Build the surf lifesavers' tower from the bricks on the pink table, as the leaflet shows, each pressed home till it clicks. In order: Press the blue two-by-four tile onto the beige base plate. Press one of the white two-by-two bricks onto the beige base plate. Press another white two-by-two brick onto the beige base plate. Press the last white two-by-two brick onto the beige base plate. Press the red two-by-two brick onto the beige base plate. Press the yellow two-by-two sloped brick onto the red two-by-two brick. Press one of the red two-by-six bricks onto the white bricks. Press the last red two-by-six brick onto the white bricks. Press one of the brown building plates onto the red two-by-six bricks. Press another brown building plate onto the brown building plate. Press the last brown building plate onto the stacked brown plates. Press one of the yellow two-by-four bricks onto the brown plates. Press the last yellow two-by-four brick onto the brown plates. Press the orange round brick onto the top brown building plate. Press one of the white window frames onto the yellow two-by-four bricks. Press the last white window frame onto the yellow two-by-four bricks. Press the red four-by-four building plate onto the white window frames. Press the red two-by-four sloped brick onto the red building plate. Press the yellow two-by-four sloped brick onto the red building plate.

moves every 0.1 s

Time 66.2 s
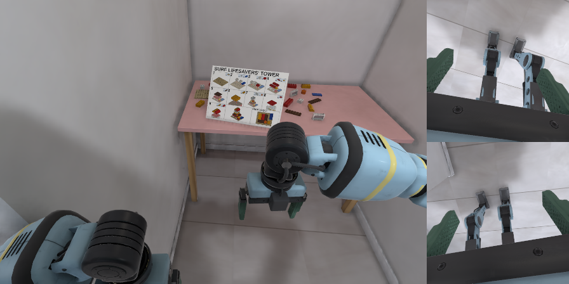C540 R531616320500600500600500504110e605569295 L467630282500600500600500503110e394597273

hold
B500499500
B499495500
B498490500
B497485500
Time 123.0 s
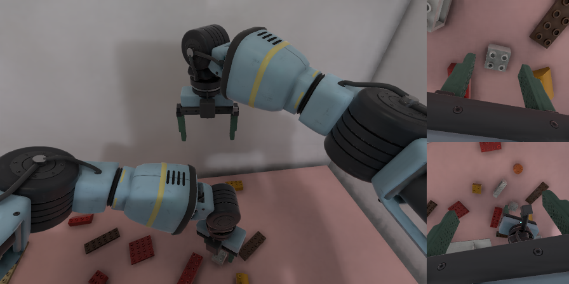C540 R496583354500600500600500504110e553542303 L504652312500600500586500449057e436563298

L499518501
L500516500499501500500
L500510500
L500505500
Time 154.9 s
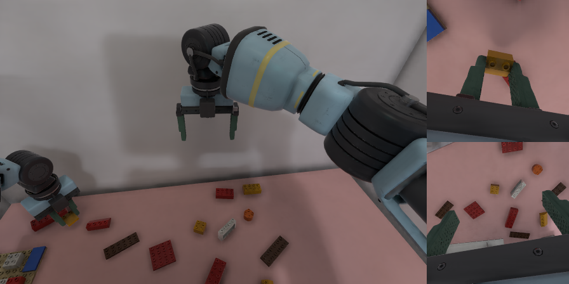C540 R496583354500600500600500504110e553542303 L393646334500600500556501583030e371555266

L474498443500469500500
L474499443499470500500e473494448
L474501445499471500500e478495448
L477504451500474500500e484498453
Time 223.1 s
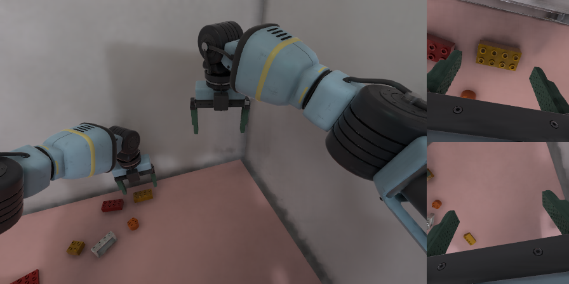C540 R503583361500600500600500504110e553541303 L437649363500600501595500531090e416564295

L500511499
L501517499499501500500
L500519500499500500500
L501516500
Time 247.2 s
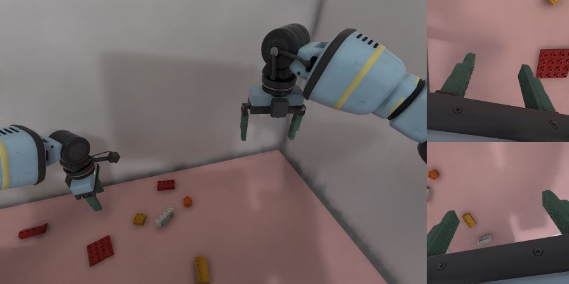C540 R533583354500600500600500504110e587545300 L412640346499600500530500405057e387553282

L561506510500485499500e536505524
L562506510500485500500e540506522
L562507510500486500500e543508521
L561506510500486500500e545509519
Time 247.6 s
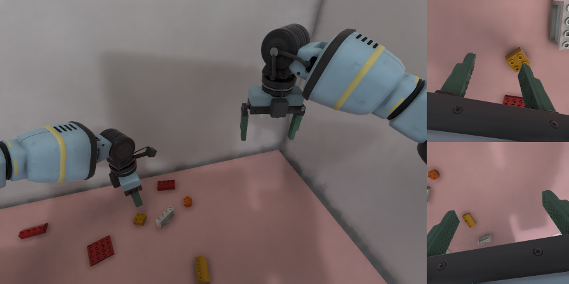C540 R533583354500600500600500504110e587545300 L442643351500600500552500415057e404555292

L561507510500486500500e548511516
L560506510500486499500e551511513
L556508509500487499500
L550510508500488500500
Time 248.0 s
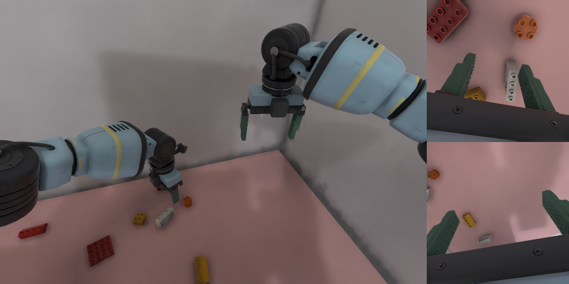C540 R533583354500600500600500504110e587545300 L467646355500600499569499427057e426561298

L536508506501491500500
L522506504501495500500
L510503502
hold
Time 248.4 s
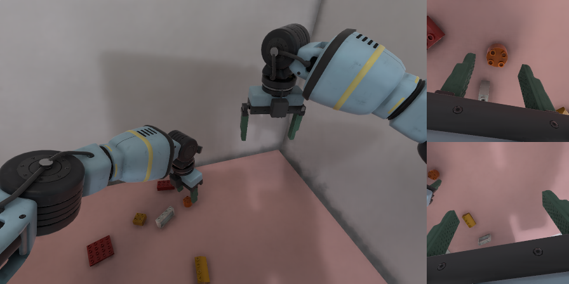C540 R533583354500600500600500504110e587545300 L478649357500600500575500434057e438565298

hold
hold
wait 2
L499505500
L498511500499500500500
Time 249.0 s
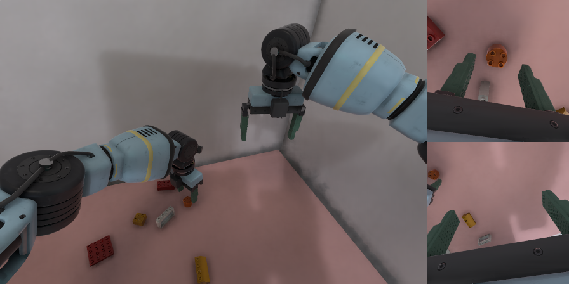C540 R533583354500600500600500504110e587545300 L478650357500600500575500434057e438565298

L498517499
L500519499
L500516500
L500511500
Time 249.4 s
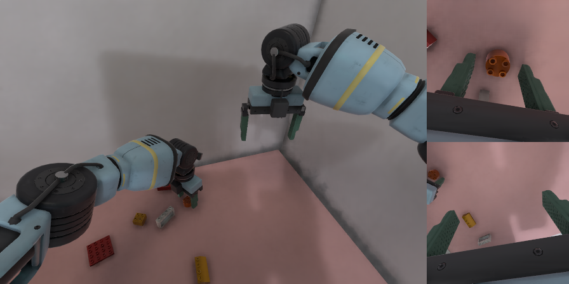C540 R533583354500600500600500504110e587545300 L478657356500600499575499434057e441571296

L500505500
hold
hold
L500500500500500500460
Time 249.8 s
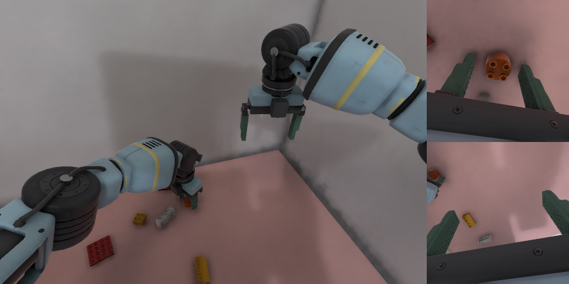C540 R533583354500600500600500504110e587545300 L478658356500600499575499434057e442572296

L500500500500500500460
L500500500500500500460
L500500500500500500462
hold
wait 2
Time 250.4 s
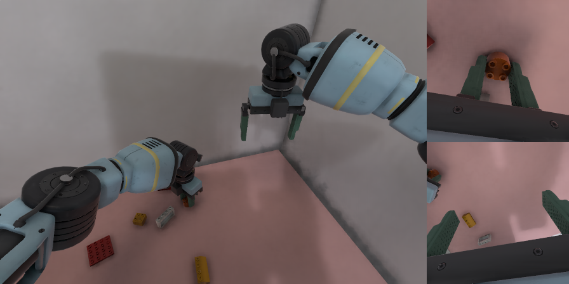C540 R533583354500600500600500504110e587545300 L478658356500600499575499434030e442572296

L500497500
L499492499
L495483498e484482505
L488476494500501500500
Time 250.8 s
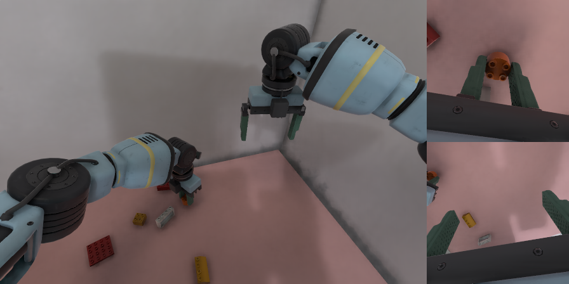C540 R533583354500600500600500504110e587545300 L476653356500600500575500434030e439568297

L476472489500502500500
L466474483499504500500
L456479478499505500500
L449487475499505500500e442479487
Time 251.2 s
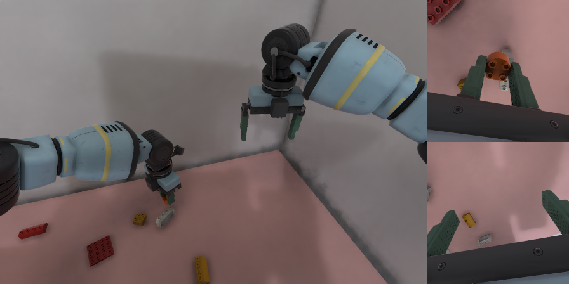C540 R533583354500600500600500504110e587545300 L461643348500600499571500429030e417557297

L445493473500506500500e444482482
L444496472500506500500e445487477
L443497472500506500500e448490473
L443499472499506500500e452492470
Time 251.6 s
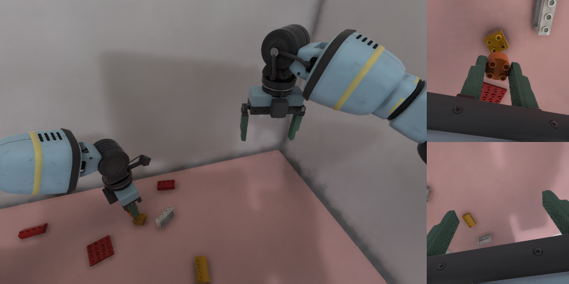C540 R533583354500600500600500504110e587545300 L440642338500600500565500424030e394551287

L444497473499506500500e455491467
L444498472499506500500e458494464
L444497472500506500500e461495462
L443496473500505500500e464495459
